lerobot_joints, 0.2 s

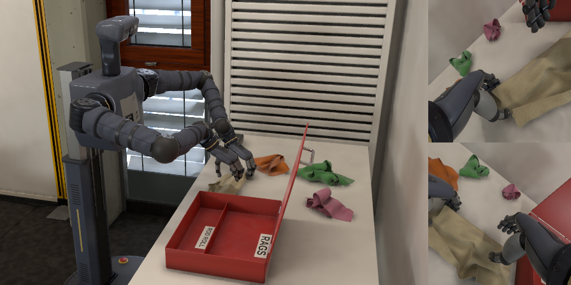R joints 80 12 -98 104 -141 80 -84, 499 71 886, 3 8 -100, 100 8 3, 60, tips 15 9 124, 21 84 125, 4 84 125, -12 85 122, -28 87 109. L joints 76 63 -106 115 32 -42 72, 502 236 815, 2 -9 -100, -99 16 -3, 52, tips 14 -12 124, 21 -80 126, 4 -77 126, -12 -78 122, -27 -80 110. Torso joints 679. Base. Camera 1031 -1624 1747, -31 87 -38, 94 33 0
{"right_j1.pos": 80.1, "right_j2.pos": 12.0, "right_j3.pos": -98.1, "right_j4.pos": 104.2, "right_j5.pos": -141.3, "right_j6.pos": 80.2, "right_j7.pos": -83.5, "right_grip.pos": 62, "right_thumb_x.pos": 15.1, "right_thumb_y.pos": 9.4, "right_thumb_z.pos": 124.0, "right_index_x.pos": 21.4, "right_index_y.pos": 84.4, "right_index_z.pos": 125.4, "right_middle_x.pos": 3.7, "right_middle_y.pos": 83.9, "right_middle_z.pos": 125.2, "right_ring_x.pos": -12.4, "right_ring_y.pos": 85.0, "right_ring_z.pos": 121.7, "right_little_x.pos": -27.6, "right_little_y.pos": 86.7, "right_little_z.pos": 108.8, "left_j1.pos": 75.6, "left_j2.pos": 63.5, "left_j3.pos": -106.4, "left_j4.pos": 115.3, "left_j5.pos": 32.5, "left_j6.pos": -42.0, "left_j7.pos": 72.1, "left_grip.pos": 54, "left_thumb_x.pos": 14.2, "left_thumb_y.pos": -11.5, "left_thumb_z.pos": 124.3, "left_index_x.pos": 20.9, "left_index_y.pos": -80.3, "left_index_z.pos": 125.5, "left_middle_x.pos": 3.9, "left_middle_y.pos": -77.4, "left_middle_z.pos": 125.6, "left_ring_x.pos": -12.3, "left_ring_y.pos": -78.3, "left_ring_z.pos": 121.8, "left_little_x.pos": -27.3, "left_little_y.pos": -79.8, "left_little_z.pos": 109.6, "t1.pos": 678.9, "forward.pos": 0.0, "left.pos": 0.0, "turn_left.pos": 0.0}

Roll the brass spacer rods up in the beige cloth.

{"right_j1.pos": 80.1, "right_j2.pos": 12.0, "right_j3.pos": -98.1, "right_j4.pos": 104.1, "right_j5.pos": -141.3, "right_j6.pos": 80.2, "right_j7.pos": -83.6, "right_grip.pos": 63, "right_thumb_x.pos": 15.1, "right_thumb_y.pos": 8.9, "right_thumb_z.pos": 124.4, "right_index_x.pos": 21.4, "right_index_y.pos": 84.3, "right_index_z.pos": 125.1, "right_middle_x.pos": 3.7, "right_middle_y.pos": 84.0, "right_middle_z.pos": 125.1, "right_ring_x.pos": -12.3, "right_ring_y.pos": 84.6, "right_ring_z.pos": 121.7, "right_little_x.pos": -27.7, "right_little_y.pos": 86.7, "right_little_z.pos": 108.8, "left_j1.pos": 75.3, "left_j2.pos": 63.4, "left_j3.pos": -106.3, "left_j4.pos": 115.4, "left_j5.pos": 31.9, "left_j6.pos": -42.1, "left_j7.pos": 72.5, "left_grip.pos": 45, "left_thumb_x.pos": 15.2, "left_thumb_y.pos": -16.5, "left_thumb_z.pos": 124.3, "left_index_x.pos": 20.9, "left_index_y.pos": -75.3, "left_index_z.pos": 125.5, "left_middle_x.pos": 3.8, "left_middle_y.pos": -71.4, "left_middle_z.pos": 125.6, "left_ring_x.pos": -12.3, "left_ring_y.pos": -73.3, "left_ring_z.pos": 121.8, "left_little_x.pos": -27.3, "left_little_y.pos": -76.8, "left_little_z.pos": 109.5, "t1.pos": 678.8, "forward.pos": 0.0, "left.pos": 0.0, "turn_left.pos": 0.0}
